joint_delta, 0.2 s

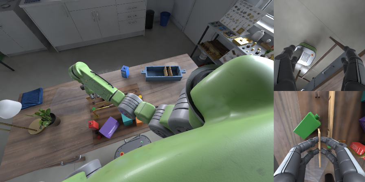R joints -28 15 44 50 126 139 -13, 529 42 117, 0 -1 -100, -98 21 0, 0, tips 19 -6 146, 18 7 146, -18 7 146, -18 -6 145. L joints 93 -22 81 50 126 140 -119, 64 598 124, 0 0 -100, 89 45 0, 126, tips 18 74 147, 18 -74 147, -18 -74 147, -18 74 147. Torso joints 799. Base. Head -30 60. Camera 90 -31 769, 43 -25 -87, -50 -87 0

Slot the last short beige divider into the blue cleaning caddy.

R517474561488464547428500t500528481i500460469m500460469r500538471 L501499501501500500499500 B500500500
